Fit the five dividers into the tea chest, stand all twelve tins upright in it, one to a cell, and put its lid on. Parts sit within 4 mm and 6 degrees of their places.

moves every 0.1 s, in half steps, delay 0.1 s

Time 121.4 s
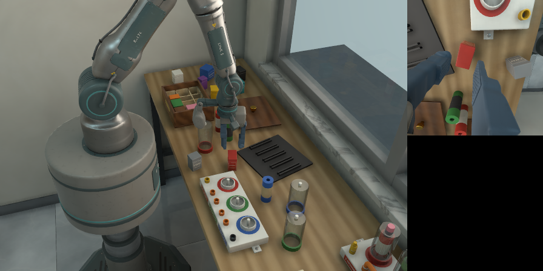C539 R519729520500600500400500501041e485575512

R504550498
R502542498
R502528500
R502514500
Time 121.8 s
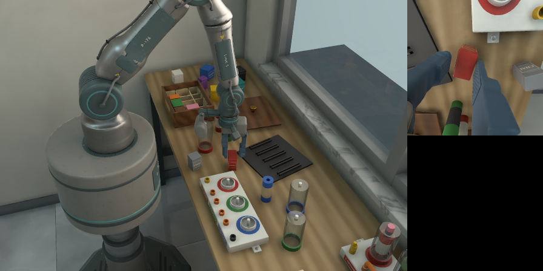C539 R520739520500600500400500501041e495584514

hold
hold
R498496498500502498460
hold
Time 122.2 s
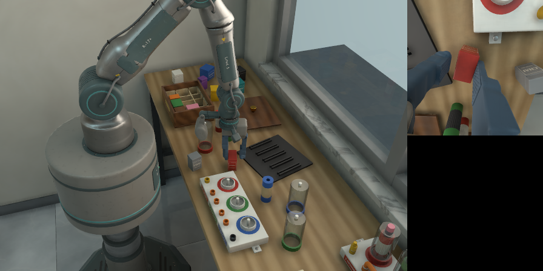C539 R521740520500600500400500501041e495584514

R498498500500500500500
hold
hold
hold
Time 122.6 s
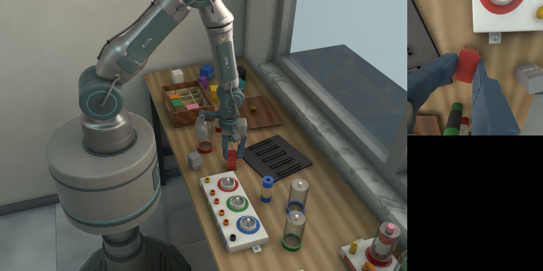C539 R521740520500600500400500501030e495584514

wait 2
R498468500
R498432500
R498394502500498500500
R494378508500494500500
